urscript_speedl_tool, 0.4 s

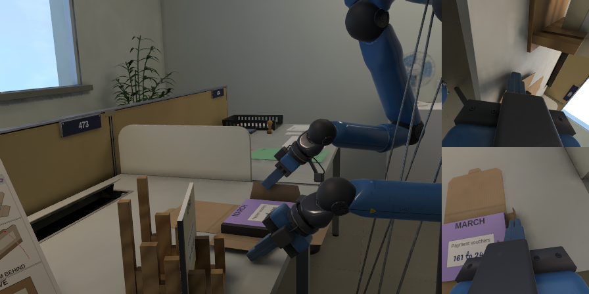R 125 359 1194, -65 71 27, 39 0 92, 0. L 56 407 841, -70 65 30, -60 -76 25, 0. Base. Camera 1176, -1 20 98, 100 4 0

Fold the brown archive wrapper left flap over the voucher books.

speedl(in_tool([0.000, 0.000, 0.000, 0.00, 0.00, 0.00]), a=5) # right
rq_move(254) # right
speedl(in_tool([-0.010, 0.001, 0.002, -0.02, -0.01, -0.01]), a=5) # left
rq_move(255) # left
set_base([0.000, 0.000, 0.000])
